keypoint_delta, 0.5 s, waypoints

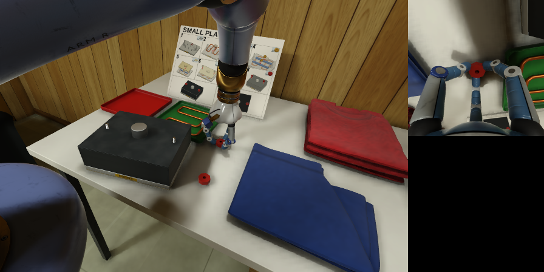R 83 398 510, 1 100 1, -39 0 92, 24, tips 0 -19 146, 19 11 146, -17 10 146. Camera 416, 4 60 80, 100 -7 0

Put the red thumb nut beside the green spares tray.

R500499500502500496498500504t500497500i501501500m498501500
